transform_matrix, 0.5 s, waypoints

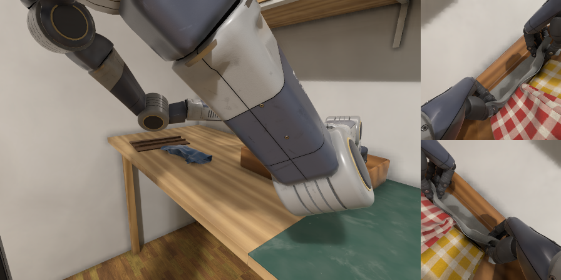R 736 -104 797, 31 7 -95, 92 22 31, 0, tips 16 40 123, 22 55 125, 4 54 125, -13 50 122, -28 52 109. L 731 85 799, 30 -8 -95, -92 23 -31, 0, tips 16 -38 126, 22 -53 126, 4 -51 127, -13 -47 122, -28 -49 109. Base. Camera 35 -390 1070, 56 78 -27, 81 -58 1
right matrix: -0.236 0.923 0.306 0.736 0.972 0.224 0.075 -0.104 0.001 0.315 -0.949 0.797; gripper: 0.000; thumb: 0.016 0.040 0.123; index: 0.022 0.055 0.125; middle: 0.004 0.054 0.125; ring: -0.013 0.050 0.122; little: -0.028 0.052 0.109
left matrix: -0.241 -0.923 0.299 0.731 -0.970 0.228 -0.080 0.085 0.006 -0.309 -0.951 0.799; gripper: 0.000; thumb: 0.016 -0.038 0.126; index: 0.022 -0.053 0.126; middle: 0.004 -0.051 0.127; ring: -0.013 -0.047 0.122; little: -0.028 -0.049 0.109
base: 0.000 0.000 0.000

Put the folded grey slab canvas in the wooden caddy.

right matrix: -0.236 0.918 0.319 0.738 0.972 0.222 0.082 -0.103 0.005 0.330 -0.944 0.799; gripper: 0.013; thumb: 0.015 0.032 0.124; index: 0.021 0.062 0.126; middle: 0.004 0.062 0.125; ring: -0.013 0.063 0.122; little: -0.028 0.063 0.109
left matrix: -0.241 -0.924 0.298 0.732 -0.970 0.228 -0.080 0.084 0.006 -0.308 -0.951 0.801; gripper: 0.013; thumb: 0.015 -0.032 0.124; index: 0.022 -0.063 0.125; middle: 0.004 -0.062 0.125; ring: -0.013 -0.059 0.122; little: -0.028 -0.064 0.109
